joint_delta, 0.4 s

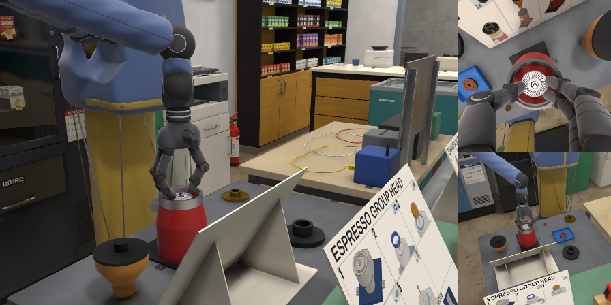R joints 108 50 -123 107 -69 6 -109, 727 -368 186, 0 0 -100, -28 -96 0, 36, tips 0 -30 176, 15 29 178, -15 29 178. Torso joints 735. Base. Camera 1568 -1038 588, -68 68 -28, 71 71 0

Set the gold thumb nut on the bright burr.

R502501501500498502499507t500496501i500503500m500503500 B500500500
